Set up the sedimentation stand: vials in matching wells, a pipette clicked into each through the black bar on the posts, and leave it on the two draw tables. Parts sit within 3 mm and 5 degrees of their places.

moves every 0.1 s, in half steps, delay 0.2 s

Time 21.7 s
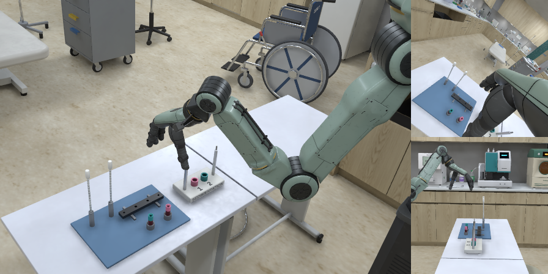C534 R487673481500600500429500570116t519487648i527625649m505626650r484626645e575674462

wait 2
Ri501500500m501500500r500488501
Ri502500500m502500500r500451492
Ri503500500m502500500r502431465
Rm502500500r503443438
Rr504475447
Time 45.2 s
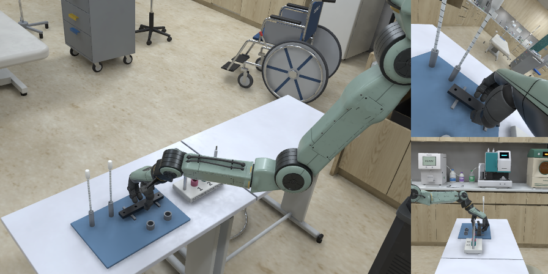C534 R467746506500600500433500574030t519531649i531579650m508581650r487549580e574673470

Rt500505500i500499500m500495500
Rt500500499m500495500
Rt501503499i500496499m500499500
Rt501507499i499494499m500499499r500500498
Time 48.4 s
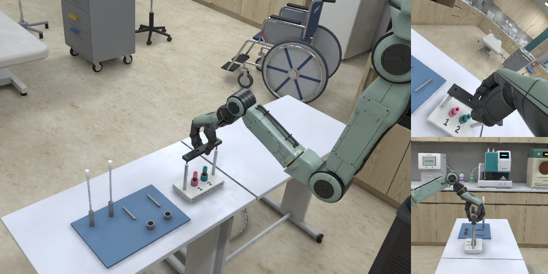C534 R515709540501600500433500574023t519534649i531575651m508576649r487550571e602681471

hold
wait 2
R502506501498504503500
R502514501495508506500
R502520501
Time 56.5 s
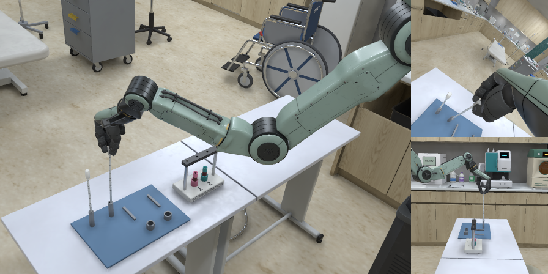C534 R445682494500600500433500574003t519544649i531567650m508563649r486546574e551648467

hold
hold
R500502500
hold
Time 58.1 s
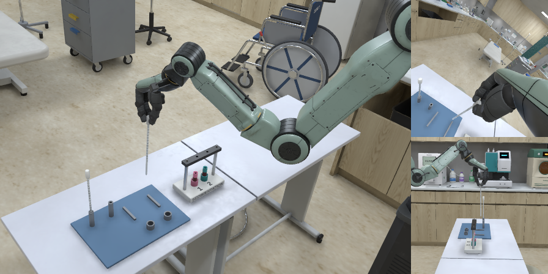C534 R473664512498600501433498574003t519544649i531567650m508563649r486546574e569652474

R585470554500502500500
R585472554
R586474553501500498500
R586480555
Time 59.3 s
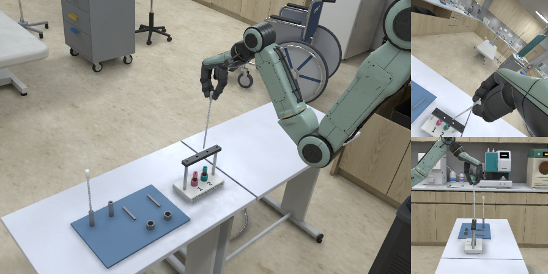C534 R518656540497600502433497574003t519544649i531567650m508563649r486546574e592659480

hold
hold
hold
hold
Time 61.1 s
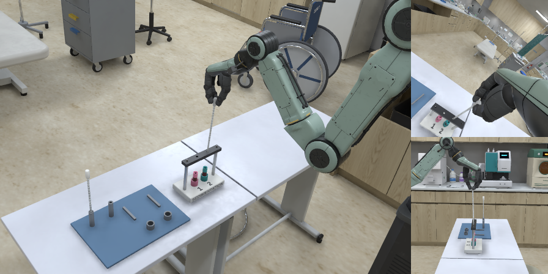C534 R521662541498600502433497574003t519544649i531567650m508563649r486546574e596661478

R494532508
R494548511497502498500
R495556509497502498500
R496554505
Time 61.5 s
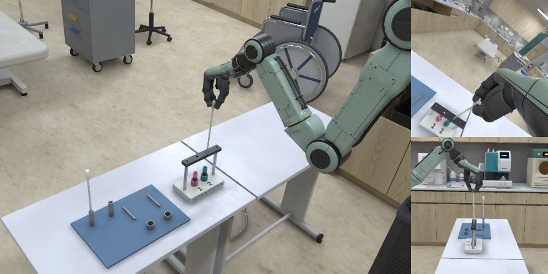C534 R521667543499600501433498574003t519544649i531567650m508563649r486546574e597661477

R500548500
R501546498500500500500
R501546498
R500548500
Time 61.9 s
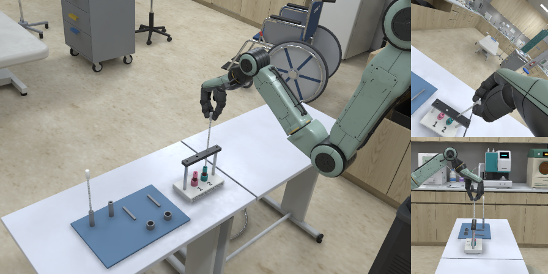C534 R520678543500600499433500575003t519544649i531567650m508563649r486546574e600662475

R500546500
R500534500
R500520500
R500508500
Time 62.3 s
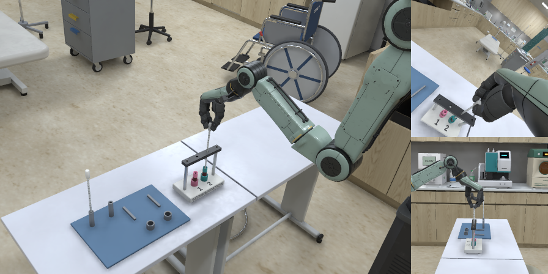C534 R520689543500600499433501575003t519544649i531567650m508563649r486546574e603662472

hold
hold
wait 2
Rt501503499i499498499m500499499
R500498500t500501500i500499500m500499500
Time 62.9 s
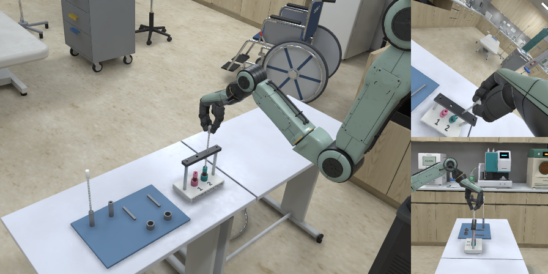C534 R520690543500600499433500575003t519544649i531567650m508563649r486546574e604662471

Rt500499500i500501500m500501500
hold
Rt500499500i500501500m500502500
R500496500t500498500i500501500m500502500
R500480500t500495500i500505500m500506500
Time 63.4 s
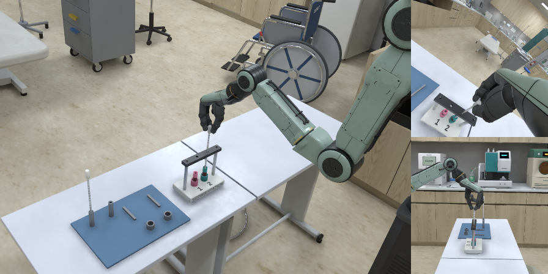C534 R520690543500600499433500575005t519542649i531568651m508564649r486546574e604662471

R498462499t500492500i500512500m500513500r500501503
R486456492t500491500i500514499m500517500r500502504
R472458481t500494500i499509499m500513500r500502504
R447466463t500498500i500501500m500503501r500501503
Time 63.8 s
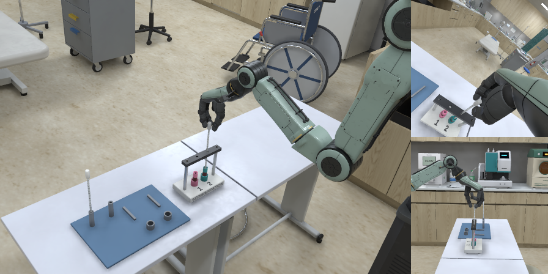C534 R520686543500600500433500575017t519537649i531575651m508571649r486546575e603662472

R424474448i500497500m500498501
R412482441m500497500
R409486438
R410490439
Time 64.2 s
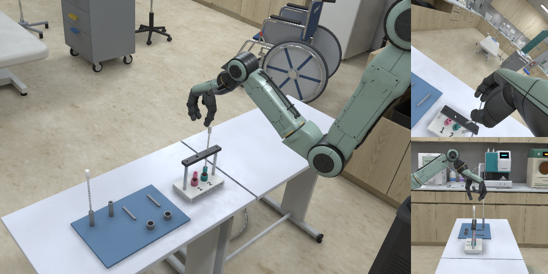C534 R509678536500600500434500575031t519532649i531581650m508582650r486548579e596661474

R411494438
R410496437
R409498438
R409500438
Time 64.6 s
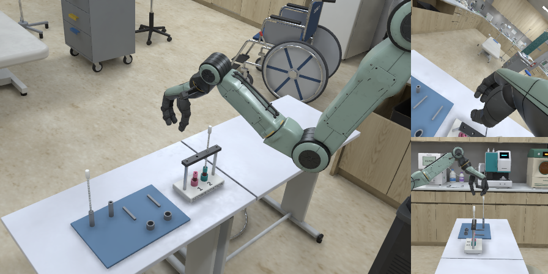C534 R489676522500600500434501575029t519532649i531580650m508580650r486548579e583658474

R410502439
R410504439
R410508437500498503500
R410510437
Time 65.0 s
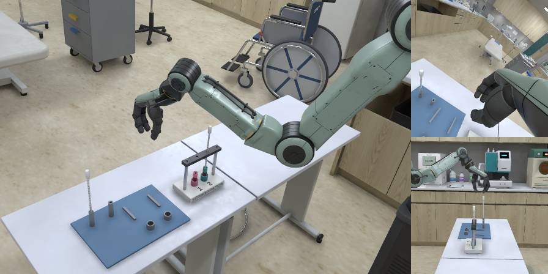C534 R469676508501600500434501575029t519532649i531580650m508580649r486548579e569652472

R412512441
R413516442
R417522444
R426528449
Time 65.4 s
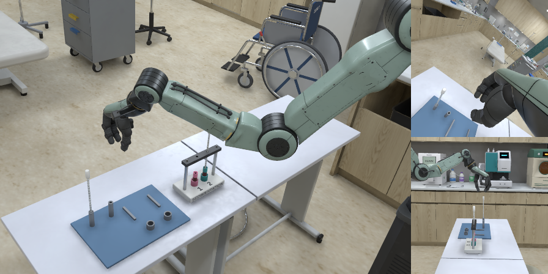C534 R451678496500600500433500574029t519532649i531580650m508580649r486548579e555644467

R439534457
R463532476
R486526492
R497516500
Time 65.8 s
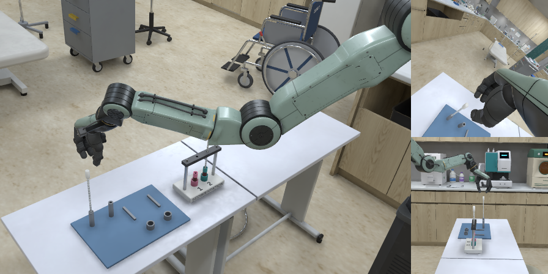C534 R432685483501600500433500574029t519532649i531580650m508580649r486548579e541633462

hold
hold
hold
hold
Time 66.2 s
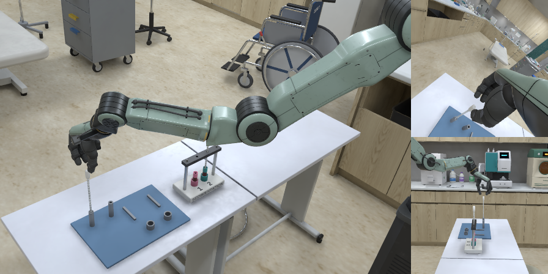C534 R430688482500600500433500574029t519532649i531580650m508580649r486548579e540631462

R502500501
hold
hold
R503512500t500501500i500499500m500499500
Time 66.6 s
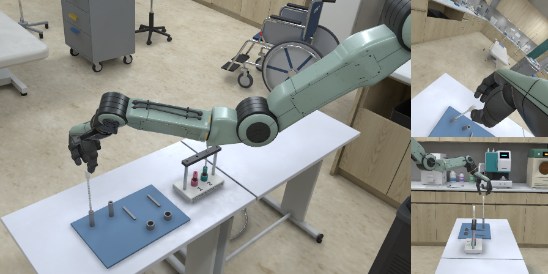C534 R430688482499600500433500574029t519532649i531580650m508580649r486548579e540632462

R503524500t500505500i500496500m500496500
R503528500i500495500
R502524501t500505500i500495500m500496500
R502520501t500504500i500495500m500496500
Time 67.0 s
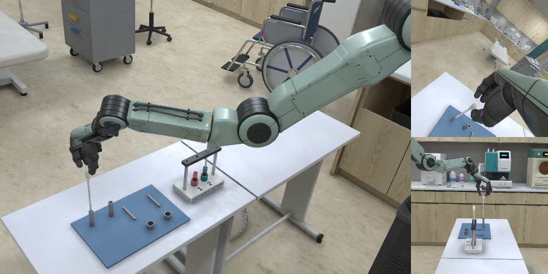C534 R431691482500600500433500574026t519534649i531579650m508579650r486548579e541632462

R500516500t500504500i500495500m500496500
R500508500t500504500i500495500m500496500
Rt500505500i500495500m500496500
Rt500505500i500495500m500496500
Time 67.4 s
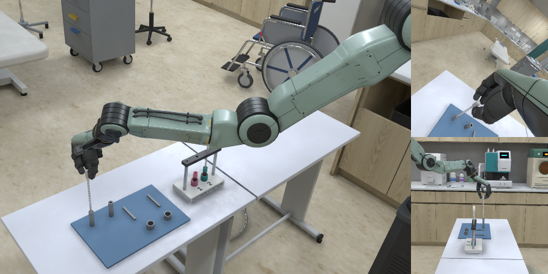C534 R431696482500600500433500574014t519540649i531572650m508573650r486548579e541632462

Rt500505500i500495500m500496500
Rt500499499i500500499m500495500
Ri499500499m500495500
Rm500495500
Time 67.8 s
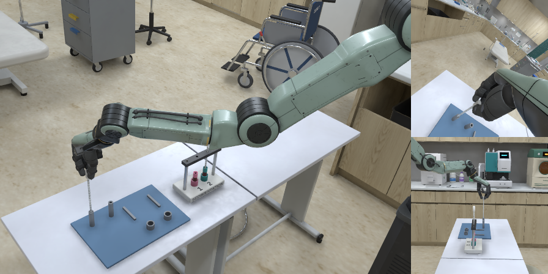C534 R431696482499600500433500574005t519544649i531568651m508568650r486548579e541632462

Rt501505499i499497500m500501500
Rt501508499i500496499m500500499r500501497
Rr501500496
Rr500498500
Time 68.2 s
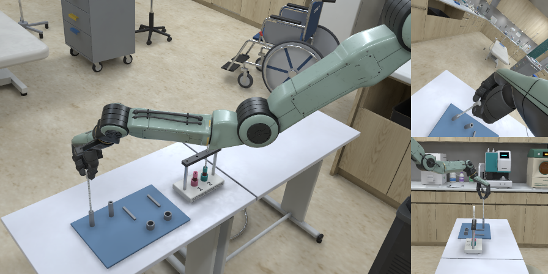C534 R431696482499600500433500574005t519542648i531568650m508564650r486548579e541632462

Rt501504499i499496499m500499499r500498499
Rr500498499
Rr500498499
hold
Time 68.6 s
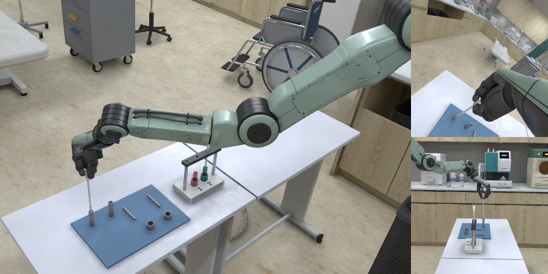C534 R431696482499600500433500574003t519544649i532568650m508565649r486547577e541632462

hold
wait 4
R500480500
R500456500
R500432500
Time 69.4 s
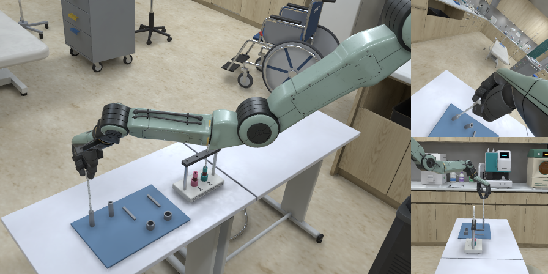C534 R431696482499600500433500574003t519544649i531567650m508565649r486545576e541632462

R504418501
R512412507
R526414518
R546424532
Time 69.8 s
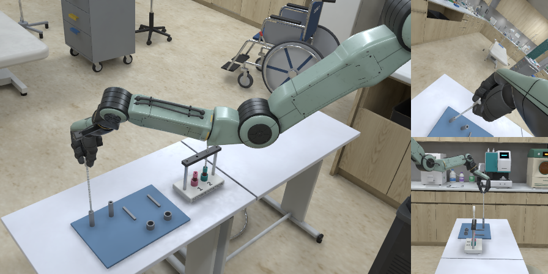C534 R431682482499600500433499574003t519544649i531567650m508565649r486545576e541633462

R565438544
R577448551501500498500
R583454553
R586462555
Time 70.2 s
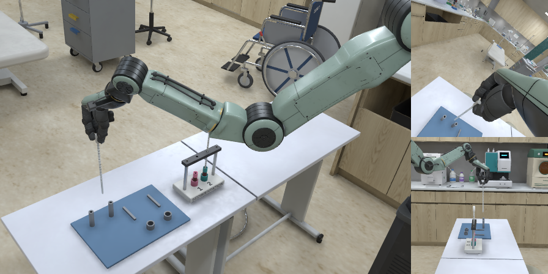C534 R441666488499600500433499574003t519544649i531567650m508565649r486545576e546637465

R588468559501502498500
R589474558
R591478559501500498500
R593482560
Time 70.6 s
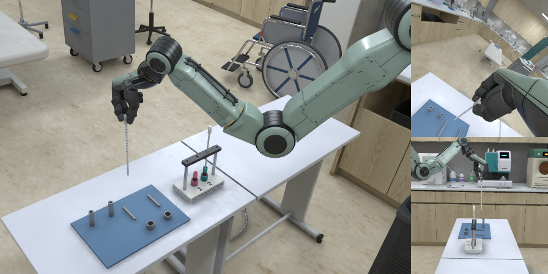C534 R459657500498600501433498574003t519544649i531567650m508565649r486545576e556645470

R593484560
R593488560
R591492559501500498500
R593498560
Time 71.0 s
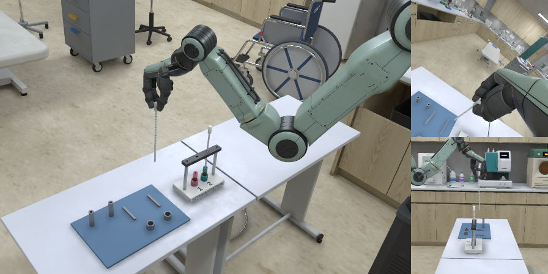C534 R479652513497600501433497574003t519544649i531567650m508565649r486545576e567651475

R591504559
R580514553
R567522545
R542526528
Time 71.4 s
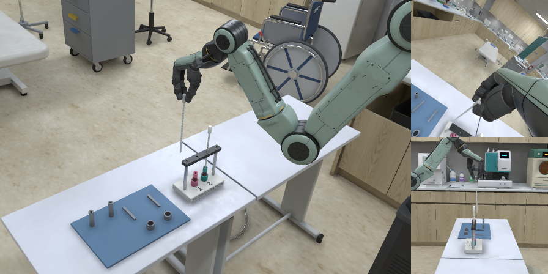C534 R499651525497600502433497574003t519544649i531567650m508565649r486545576e579656479

R517524511
R503516502
hold
hold
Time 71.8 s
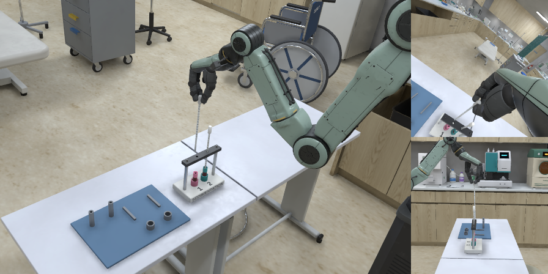C534 R509656532498600502433497574003t519544649i531567650m508565649r486545576e587658479

hold
hold
hold
hold
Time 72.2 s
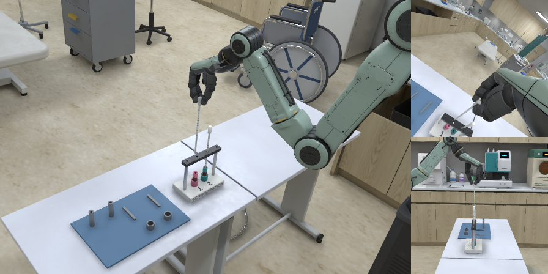C534 R509657532498600502433497574003t519544649i531567650m508565649r486545576e588658478

R507504498
R514510498
R510514500
R503516500
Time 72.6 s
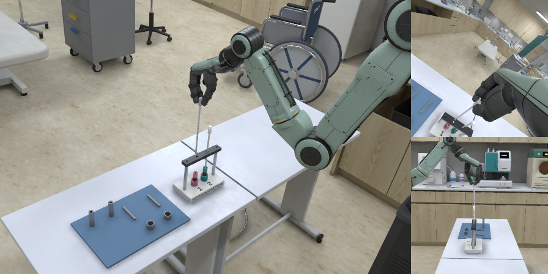C534 R510658532498600502433497574003t519544649i531567650m508565649r486545576e588659478

R500518500
R500516500
hold
hold
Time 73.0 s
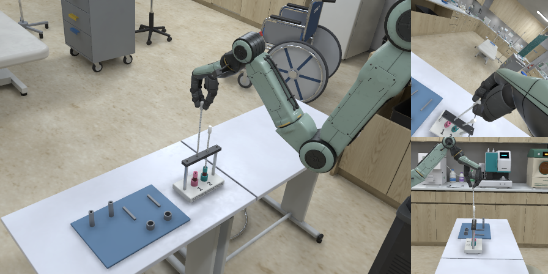C534 R511661532498600502433497574003t519544649i531567650m508565649r486545576e591660476

hold
hold
hold
R501516506496500502500
R502534514493500502500
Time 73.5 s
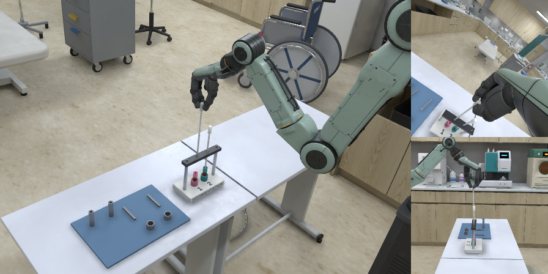C534 R511662532498600502433497574003t519544649i531567650m508565649r486545576e592660476

R502548517493500502500
R502556517493500502500
R501556511
R500550503
